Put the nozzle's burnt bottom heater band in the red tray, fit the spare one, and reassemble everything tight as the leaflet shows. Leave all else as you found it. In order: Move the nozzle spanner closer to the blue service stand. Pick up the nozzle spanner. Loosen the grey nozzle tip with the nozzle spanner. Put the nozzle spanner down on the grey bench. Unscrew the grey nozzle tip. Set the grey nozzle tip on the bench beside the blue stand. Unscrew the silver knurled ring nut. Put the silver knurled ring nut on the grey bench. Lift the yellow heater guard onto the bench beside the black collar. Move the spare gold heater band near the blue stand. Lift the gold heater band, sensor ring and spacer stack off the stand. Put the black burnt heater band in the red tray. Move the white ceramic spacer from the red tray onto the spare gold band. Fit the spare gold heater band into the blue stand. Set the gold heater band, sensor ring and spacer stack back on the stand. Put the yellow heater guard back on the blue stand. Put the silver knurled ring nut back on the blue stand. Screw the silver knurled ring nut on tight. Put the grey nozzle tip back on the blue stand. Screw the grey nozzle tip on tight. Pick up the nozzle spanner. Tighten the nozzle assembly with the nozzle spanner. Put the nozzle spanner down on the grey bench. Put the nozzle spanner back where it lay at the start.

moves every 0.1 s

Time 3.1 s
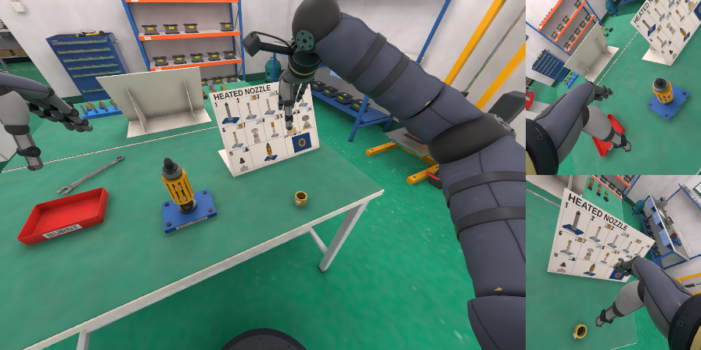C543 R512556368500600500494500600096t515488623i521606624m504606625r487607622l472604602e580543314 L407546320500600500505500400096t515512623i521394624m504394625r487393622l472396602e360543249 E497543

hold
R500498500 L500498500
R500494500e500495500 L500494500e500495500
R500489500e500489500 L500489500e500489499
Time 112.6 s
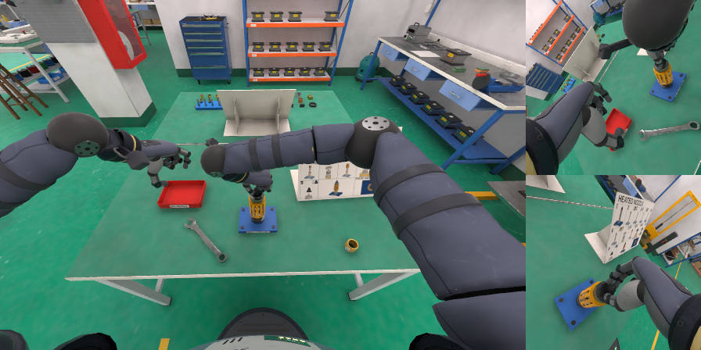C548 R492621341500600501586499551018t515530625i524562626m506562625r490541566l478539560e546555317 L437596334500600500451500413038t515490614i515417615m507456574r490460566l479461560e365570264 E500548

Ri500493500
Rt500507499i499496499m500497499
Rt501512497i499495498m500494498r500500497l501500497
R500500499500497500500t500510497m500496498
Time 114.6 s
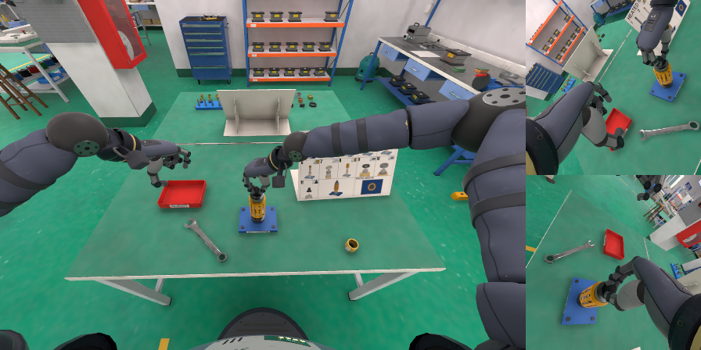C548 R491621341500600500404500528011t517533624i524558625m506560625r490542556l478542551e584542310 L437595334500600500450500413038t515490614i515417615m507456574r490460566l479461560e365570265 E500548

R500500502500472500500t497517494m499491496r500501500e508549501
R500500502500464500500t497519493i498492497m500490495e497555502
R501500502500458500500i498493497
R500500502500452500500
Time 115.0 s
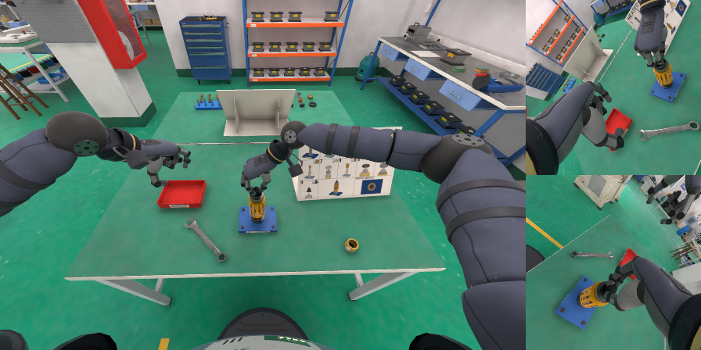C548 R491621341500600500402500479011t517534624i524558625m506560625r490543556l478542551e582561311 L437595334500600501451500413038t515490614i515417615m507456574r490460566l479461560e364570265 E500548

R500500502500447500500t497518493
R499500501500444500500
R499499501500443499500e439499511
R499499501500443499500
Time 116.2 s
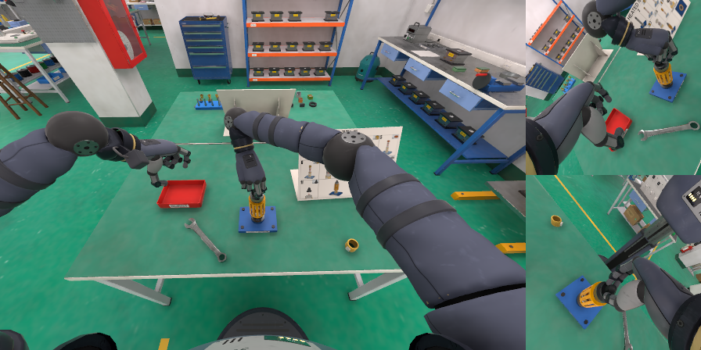C548 R491621341500600500537500407016t517531624i524560625m506562625r490543556l478542551e538561315 L437595334500600500450500413038t515490614i515417615m507456574r490460566l479461560e364570265 E500548

Rt498493500i500508500m500506500r500500503l500499501
Ri500507500r500497506l501498505
Ri500505500m500503500r500499504l500499504
Rt499499500r500498505l500499503
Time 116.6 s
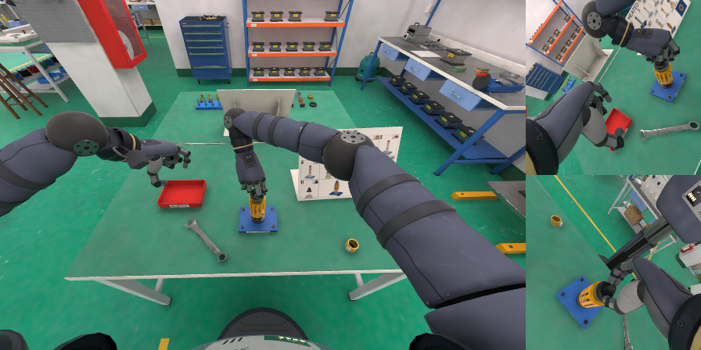C548 R492621341500600500537500407029t516524624i524568625m506568625r490541561l478540555e538561315 L437595334500600500450500413038t515490614i515417615m507456574r490460566l479461560e365570265 E500548

Rr500499505l500500502
Rr500498503
Rr500500502l501500502
Rr500500501
Rl500500502
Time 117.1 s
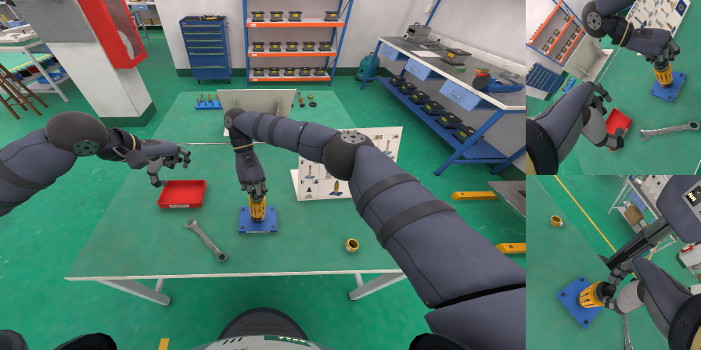C548 R492621341500600500537500407030t515524624i524569625m506569625r490540565l479540557e538561315 L437595334500600500451500413038t515490614i515417615m507456574r490460566l479461560e365570265 E500548

R500500500500502500500l500500502
R500500500500521500500
R501501500500542500500e531504503
R502501500500554500500
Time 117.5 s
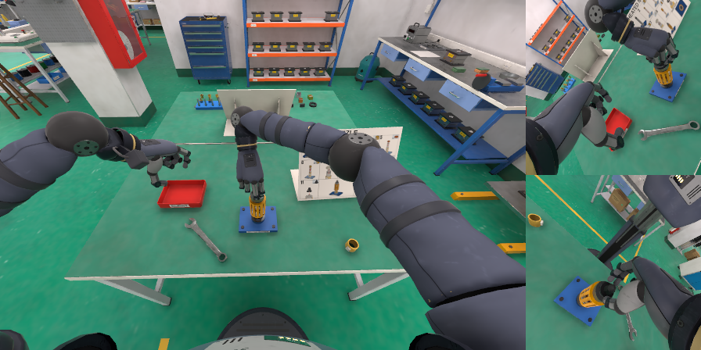C548 R492621341501600500508500400030t515524624i524569625m506569625r490540566l478540559e544563316 L437595334500600500450500413038t515490614i515417615m507456574r490460566l479461560e365570265 E500548

R502500500500557501500
R502499500500557501500e560507497
R501499500500557501500
R500499500500557501500e559498489
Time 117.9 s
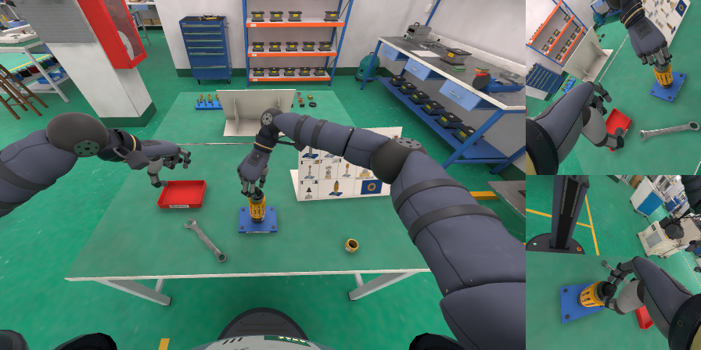C548 R491621342501600500432501427030t515524624i524569625m506569625r490540566l478540559e567565315 L437595334500600500450500413038t515490614i515417615m507456574r490460566l479461560e364570264 E500548

R500499499500557501500
R500499499500551501500e544485487
R500499499500545501500e530475491
R500499500500541501500
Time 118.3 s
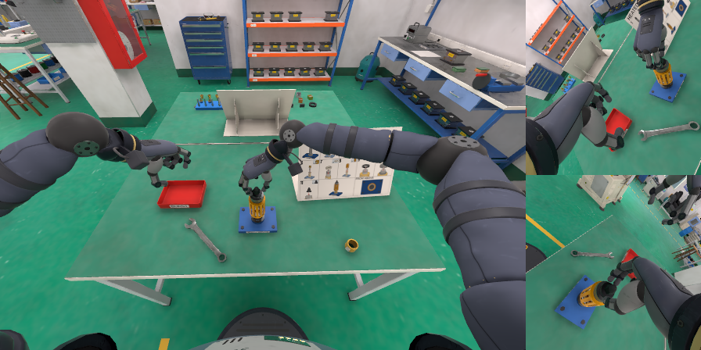C548 R491621342501600500400501493030t515524624i524569625m506569625r490540566l478540559e584559311 L437595334500600500450500413038t515490614i515417615m507456574r490460566l479461560e364570265 E500548

R500500500500537501500
R500499499500534501500
R500500499500532500500e502491499
R500500499500533500500
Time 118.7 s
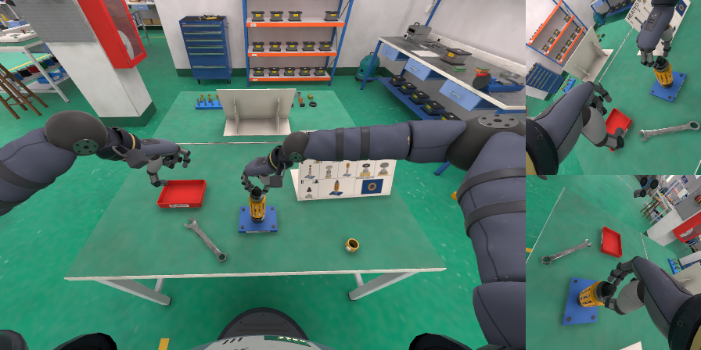C548 R492621341500600500410500543030t515524624i524569625m506569625r490540566l478540559e587550309 L437595334500600500450500413038t515490614i515417615m507456574r490460566l479461560e365570265 E500548

R500500500500536500500
R500499501501538500500
R499499501501543500500
R499500500500550500500
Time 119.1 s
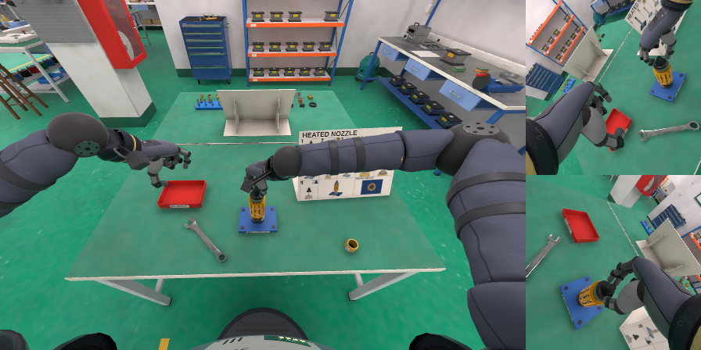C548 R492621341500600500446500584030t515524624i524569625m506569625r490540566l478540559e584554311 L437596334500600500450500413038t515490614i515417615m507456574r490460566l479461560e364570264 E500548

R499500500500556500500e461512513
R499500500501557499500
R499500500501557499500e449512510
R500501500500557499500e448510507
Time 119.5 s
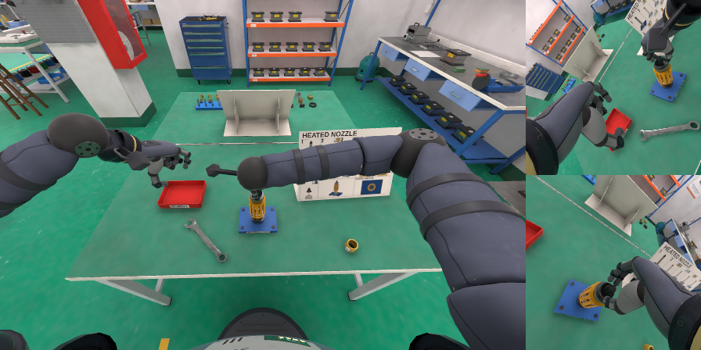C548 R491622342499600501525500597030t515524624i524569625m506569625r490540566l478540559e566561316 L437596334500600500451500413038t515490614i515417615m507456574r490460566l479461560e365570264 E500548

R500501499499557499500e448495505
R500500499499557499500e450482502
R500498500499543499500e463480500
R500499499499520499500
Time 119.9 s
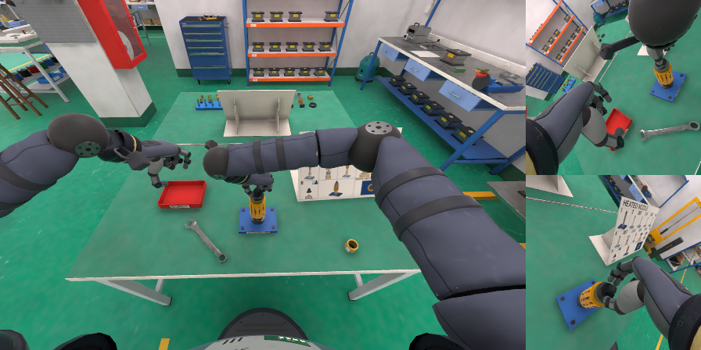C548 R492622342500600501585500553030t515524624i524569625m506569625r490540566l478540559e547556317 L437596334500600501451501413038t515490614i515417615m507456574r490460566l479461560e365570264 E500548

hold
Rt500501500
R501500500500500500500t500505500i500496500m500496500
Rt500505500
